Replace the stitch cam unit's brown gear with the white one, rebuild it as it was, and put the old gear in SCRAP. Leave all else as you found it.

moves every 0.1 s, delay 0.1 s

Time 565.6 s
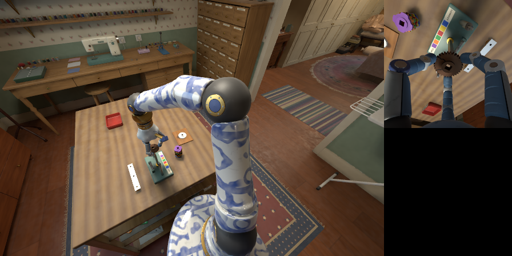C547 R451635353499600501413500450046t500469646i528516646m474515646e515544310

R497501546
R497502547
R498502547
R497502546
R497502546
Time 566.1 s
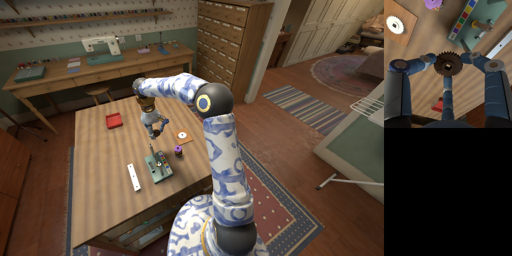C547 R450635376500600500413499450046t500469646i528516646m474515646e511554323

R497504544
R498516538
R498529528m516493494
R499539515e498521514
R500545504
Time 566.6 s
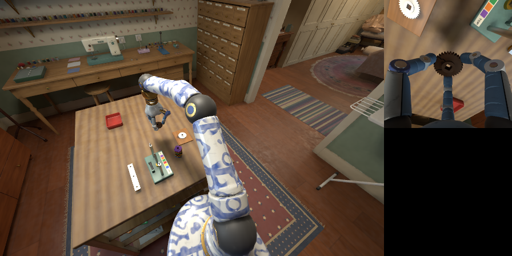C547 R449643395500600500413500450046t500469646i528516646m474515646e504570335

R500546500
R500544499
R500538500
R500531499
R500522500
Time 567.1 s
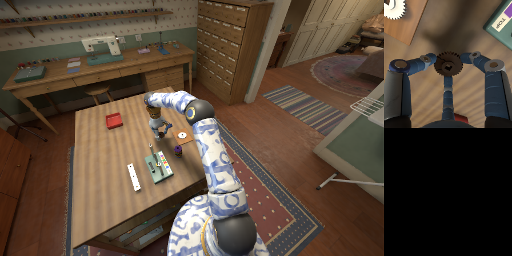C547 R449664396500600500413500450046t500469646i528516646m474515646e504578340

R500516499
R500508500
R500503500
hold
hold
hold
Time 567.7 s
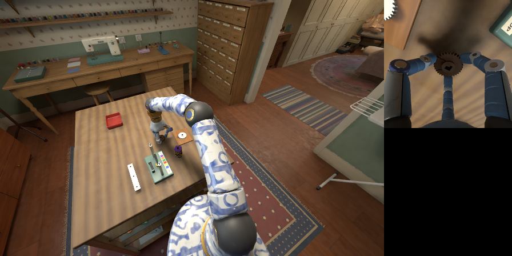C547 R449670396500600500413500450046t500469646i528516646m474515646e504580341

hold
R500506500
R500511501
R500513501
R500511500t500510497i487493495m512494496
R500507500t500503499i495497499m504498499
Rt500499500i501500500m499500500
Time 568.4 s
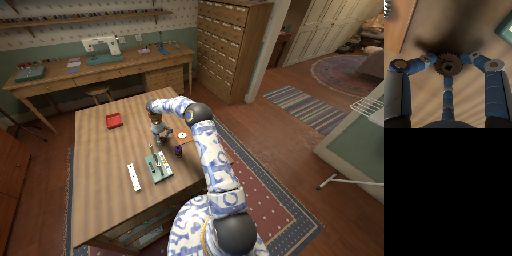C547 R449674396500600500413500450046t500469646i528516646m474515646e503583342

Rt500499500i501500500m499501500
Rt500498500i501501500m499501500
Rt500498500i502501500m498501500
Rt500494500i504503500m495503500
Rt500495500i504502500
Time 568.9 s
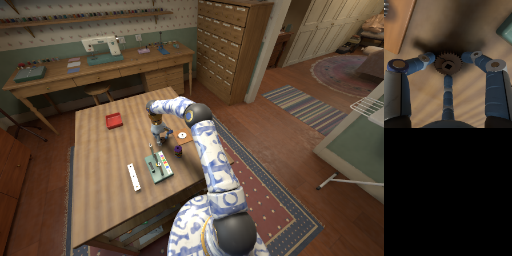C547 R449675396500600500413500450053t500466647i531518647m472517646e503583342

Ri502501500m496502500
hold
hold
Rm499500500
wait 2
R500496500
R500491500
